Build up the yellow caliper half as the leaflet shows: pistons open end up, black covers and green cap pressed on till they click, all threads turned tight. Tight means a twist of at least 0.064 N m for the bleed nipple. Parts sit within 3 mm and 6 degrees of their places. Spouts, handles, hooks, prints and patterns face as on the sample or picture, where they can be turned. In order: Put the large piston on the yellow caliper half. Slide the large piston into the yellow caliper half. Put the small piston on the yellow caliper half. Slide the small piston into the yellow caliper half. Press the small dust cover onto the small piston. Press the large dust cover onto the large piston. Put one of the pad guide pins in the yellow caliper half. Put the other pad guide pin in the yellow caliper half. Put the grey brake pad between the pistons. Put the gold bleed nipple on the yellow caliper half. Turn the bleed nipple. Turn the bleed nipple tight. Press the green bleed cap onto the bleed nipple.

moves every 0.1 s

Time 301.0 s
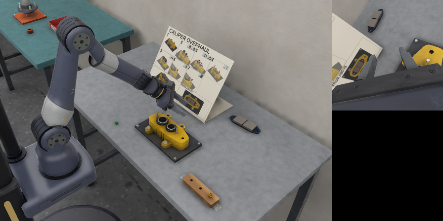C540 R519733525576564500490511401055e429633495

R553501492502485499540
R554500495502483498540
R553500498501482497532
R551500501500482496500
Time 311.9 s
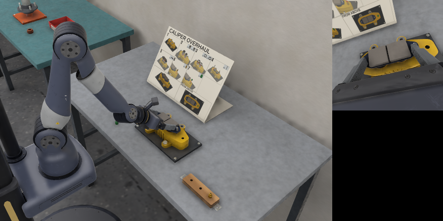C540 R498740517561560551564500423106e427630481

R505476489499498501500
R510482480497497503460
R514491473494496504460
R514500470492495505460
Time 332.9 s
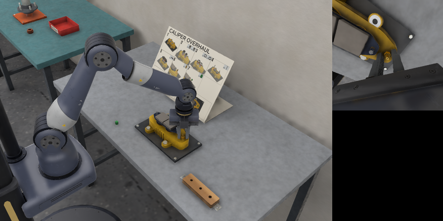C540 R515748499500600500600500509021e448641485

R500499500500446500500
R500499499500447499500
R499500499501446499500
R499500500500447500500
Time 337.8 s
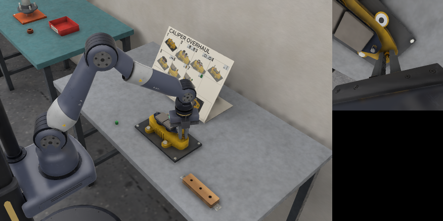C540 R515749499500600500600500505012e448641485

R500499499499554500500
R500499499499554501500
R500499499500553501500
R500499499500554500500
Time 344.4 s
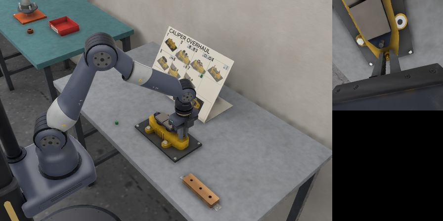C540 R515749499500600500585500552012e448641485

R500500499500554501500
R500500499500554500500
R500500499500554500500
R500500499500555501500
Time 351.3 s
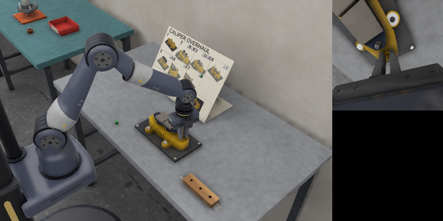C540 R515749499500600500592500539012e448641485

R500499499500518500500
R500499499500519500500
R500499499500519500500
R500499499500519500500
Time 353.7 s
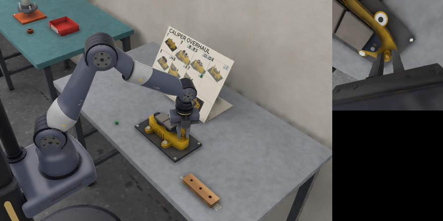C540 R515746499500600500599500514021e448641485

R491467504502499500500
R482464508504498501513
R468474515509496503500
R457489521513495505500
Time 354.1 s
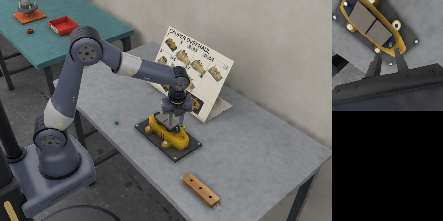C540 R505734504497599509598502518034e438634483

R453500523515494505500
R453505524516493505500
R452508524516493506500
R452508524516493506500
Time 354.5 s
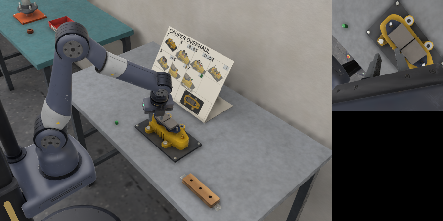C540 R485737515487594531596504529034e428630482

R452507524516493505500
R452507523515494505500
R452507523515494506500
R452507524516493506500
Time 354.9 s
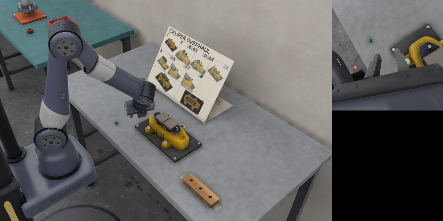C540 R464740525476584549592503539034e424628482

R454508523516493505500
R455511521515493505500
R463518517513495504500
R472524513510496504500
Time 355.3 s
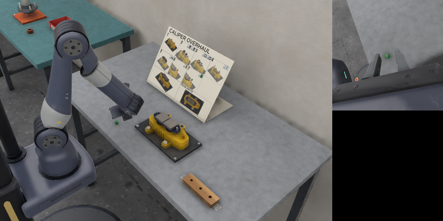C540 R447746534467570563588500547034e427630484

R485523506
R495518501
R499510499
hold
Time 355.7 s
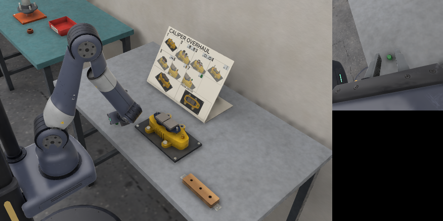C540 R444753535465568564588500548034e436634488

hold
hold
R498508503
R495516507
R496519506
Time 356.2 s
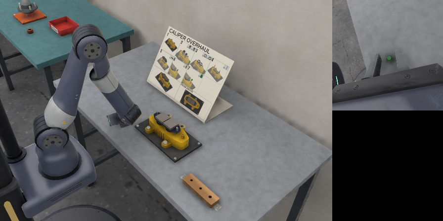C540 R443756536465568564588500548034e439636490

R498516502
R499509500
hold
hold
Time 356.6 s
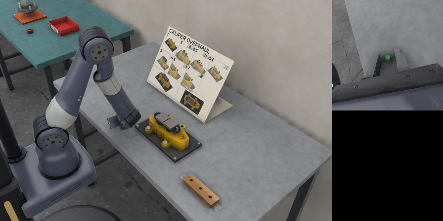C540 R443760537465568564588500548034e443639492

R500500499500500500466
hold
hold
R500499500
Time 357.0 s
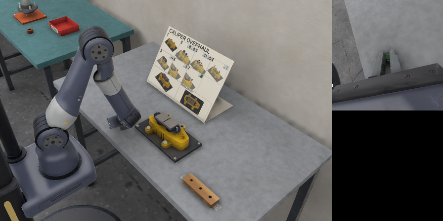C540 R443761537465568564588500548013e443639492

hold
hold
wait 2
R501489499
R504478497500501500500
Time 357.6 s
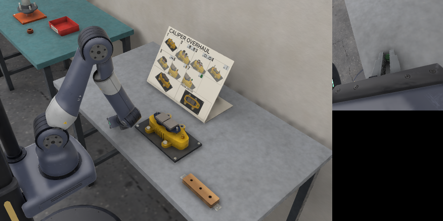C540 R443760537464568564588501548012e442638491

R516474492501506500500
R529476486501512500500
R536480483500516500500
R538484482500518500500
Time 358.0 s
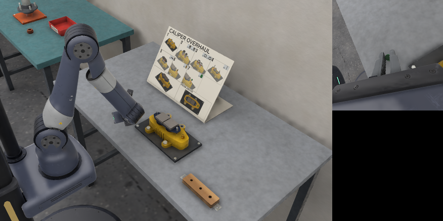C540 R454749532475568569594500534012e434632483

R539487482500518500500
R539488481500518500500
R539488481500518500500
R539488481500519500500
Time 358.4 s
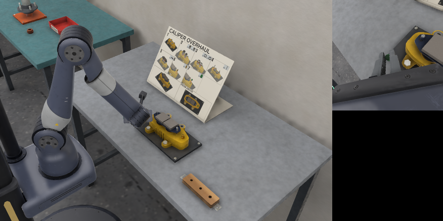C540 R470743524494568573600500508012e431631477

R538489481500518500500
R538489481500518499500
R539488481500518499500
R539488481500519500500
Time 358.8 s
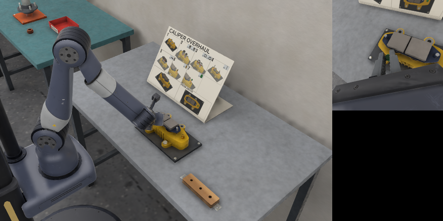C540 R487738516515568572598500480012e430630474

R538489481500518500500
R538489480499518500500
R539490479500518500500
R538492480500518500500
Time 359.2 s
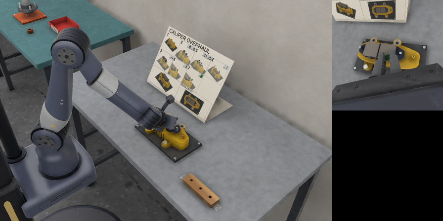C540 R504734507533568565589500455012e430630472

R535501481500516500500
R530510483500513500500
R518517490500508499500
R506517497
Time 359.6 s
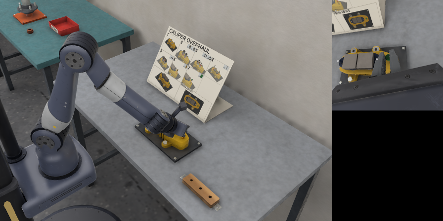C540 R516737500545568558579500439012e436633471

R499510500
hold
hold
hold
R499501500
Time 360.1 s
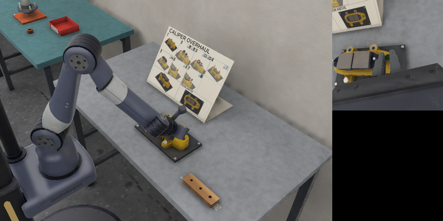C540 R516740500545568558579500439012e438634471

R499503501
R499504501
R499504501
R499504501
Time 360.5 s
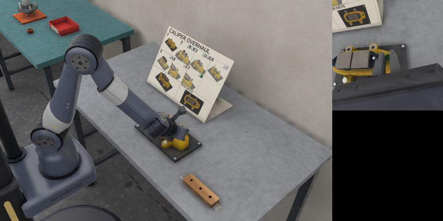C540 R516741500545568558579500439012e439635471

R499505500
R499505500
R500505500
R500505500
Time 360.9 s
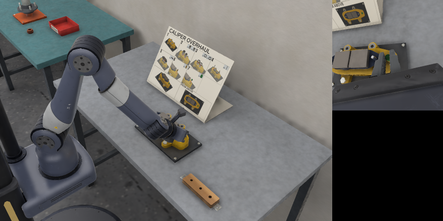C540 R516743501545568558579500439012e441635471

R500505500
R499504499
R499504499
R499507500
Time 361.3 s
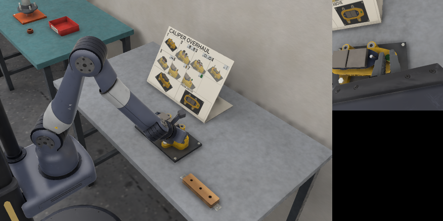C540 R516745501546567558579500439012e442636471

R499509500499500501500
R500511500
R500513500
R500500500500500500500
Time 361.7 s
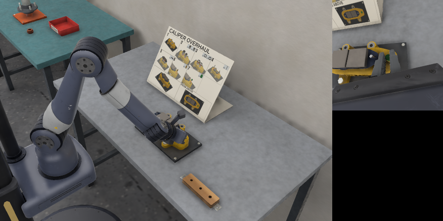C540 R516745501546566559579500439012e443637470

R500500500499500501500
hold
hold
hold
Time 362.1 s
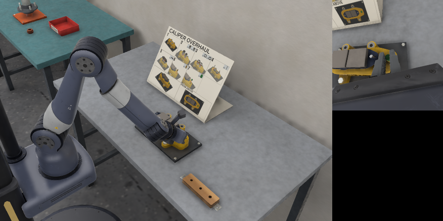C540 R516745501545567559579500439012e442636471

hold
R500500499499500501510
R499500499499500501509
R499500500
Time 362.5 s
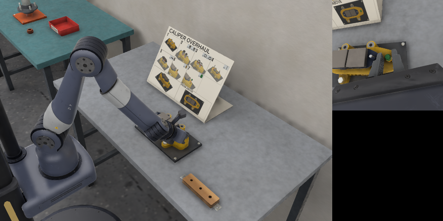C540 R516745501545568558579500439021e442636471

hold
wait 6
R500490501
R499478499
R493466492
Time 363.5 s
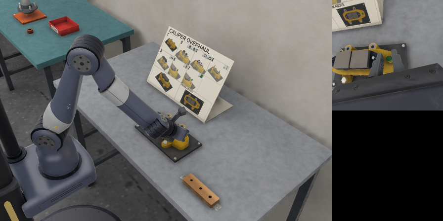C540 R516741501545568558579500439021e438634471

R487461483500500500534
R481467475
R478478472
R482487476
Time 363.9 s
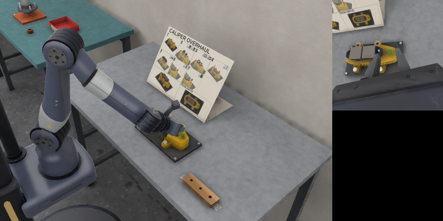C540 R509728491545568558579500439041e424628469

R488492484
R495497493
R498499498
hold
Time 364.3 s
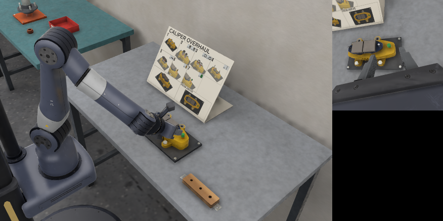C540 R505726487545568558579500439055e420627468

hold
hold
hold
hold
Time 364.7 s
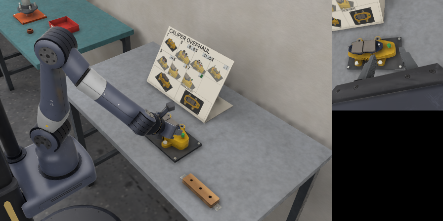C540 R505726487545568558579500439055e420627468

hold
hold
hold
hold
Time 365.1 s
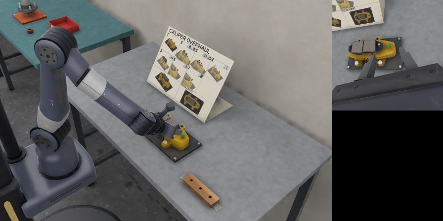C540 R505726487545568558579500439055e420627468

done
